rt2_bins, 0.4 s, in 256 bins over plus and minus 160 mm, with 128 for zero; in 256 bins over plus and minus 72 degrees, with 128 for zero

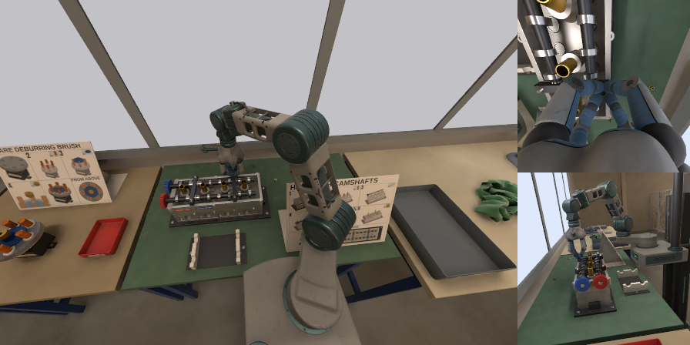R 531 215 176, 0 0 -100, 69 -72 0, 7, tips 0 -13 156, 12 0 157, 0 13 157, -13 0 157. Base. Head -6 49. Camera 18 155 744, 66 -7 -75, -10 -99 0

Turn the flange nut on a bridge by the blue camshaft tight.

0 128 128 128 128 128 42 255 128 125 130 131 128 132 128 131 132 125 128 132 128 128 128 128 128
